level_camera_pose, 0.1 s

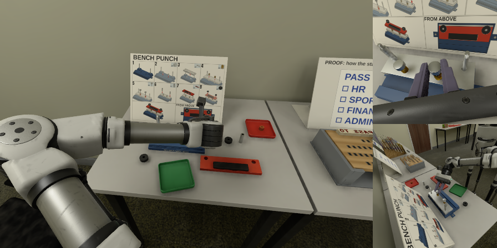R 7 426 507, -24 53 81, 96 0 28, 21. Base. Head 5 40. Camera 516, 0 64 77, 100 0 0
R502607377476553581596500528021 B500500500 E500500

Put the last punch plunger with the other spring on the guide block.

R502607377476553581596500528010
